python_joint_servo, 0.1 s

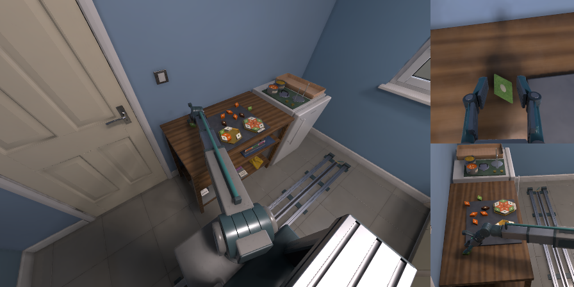R joints 17 84 131 132 11 -47 163, 876 -227 877, 61 -5 -79, -9 -100 0, 47. Torso joints 641. Base. Camera 20 126 1629, 55 -37 -75, -56 -83 0
arm.servo_j([0.304, 1.466, 0.131, 0.132, 0.187, -0.822, 2.843])
arm.gripper.move(0.047)
torso.move(0.641)
base.move(0.000, 0.000, 0.000)

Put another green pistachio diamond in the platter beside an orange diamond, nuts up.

arm.servo_j([0.305, 1.457, 0.131, 0.133, 0.188, -0.813, 2.840])
